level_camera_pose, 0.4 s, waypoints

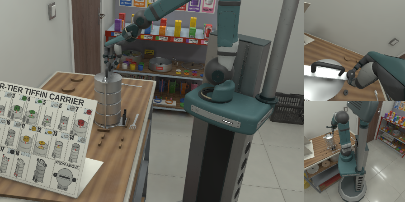R -142 474 1273, -9 99 -15, -87 0 49, 9, tips 12 30 124, 15 64 126, 7 43 68. Base. Camera 1620, 3 45 90, 100 -6 0
R464618568491599485413500549009t500500500i500500500m500500500 B500500500

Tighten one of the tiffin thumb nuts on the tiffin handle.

R465619568448579467446499584007t500498500i500501500
